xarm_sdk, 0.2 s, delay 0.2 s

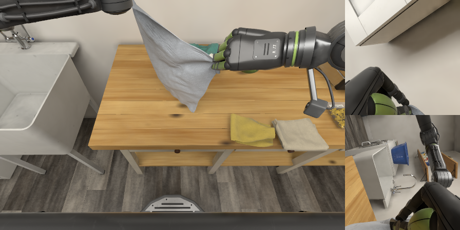R 421 -110 1165, 63 35 -69, -21 94 28, 0, tips 15 38 126, 17 51 125, 6 45 63, -10 43 56, -22 42 51. L 677 140 1230, 68 6 -73, -69 -31 -66, 0, tips 15 -39 125, 16 -53 126, 7 -45 63, -10 -43 56, -22 -42 51. Base. Head 0 56. Camera 107 -1 1427, 55 0 -83, 0 -100 0
right.set_servo_cartesian([421.2, -110.3, 1165.5, 158.1, 41.5, 177.5])
right.set_gripper_position(0)
right.move_thumb(15.0, 38.1, 125.7)
right.move_index(16.7, 50.7, 125.4)
right.move_middle(6.4, 45.3, 62.6)
right.move_ring(-9.9, 42.9, 55.7)
right.move_little(-21.8, 41.6, 50.5)
left.set_servo_cartesian([677.4, 140.5, 1230.3, -138.0, -9.7, -74.5])
left.set_gripper_position(0)
left.move_thumb(14.6, -39.1, 125.3)
left.move_index(16.3, -53.0, 126.0)
left.move_middle(6.7, -44.9, 62.7)
left.move_ring(-10.2, -43.3, 56.0)
left.move_little(-22.0, -42.1, 51.0)
base.move(0.0, 0.0, 0.0)
head.move(-0.1, 55.9)

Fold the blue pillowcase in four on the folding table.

right.set_servo_cartesian([415.6, -119.5, 1199.2, 155.1, 37.5, 177.5])
right.move_thumb(16.8, 60.2, 117.7)
right.move_index(20.5, 32.0, 117.8)
right.move_middle(6.4, 45.1, 62.8)
right.move_ring(-10.0, 43.1, 55.6)
right.move_little(-21.4, 41.6, 50.5)
left.set_servo_cartesian([685.4, 149.9, 1215.4, -137.8, -9.7, -77.9])
left.move_thumb(16.8, -60.8, 116.7)
left.move_index(20.3, -32.8, 117.5)
left.move_middle(6.7, -44.0, 63.3)
left.move_ring(-10.7, -43.1, 55.6)
left.move_little(-21.6, -42.1, 51.0)
head.move(0.0, 56.0)
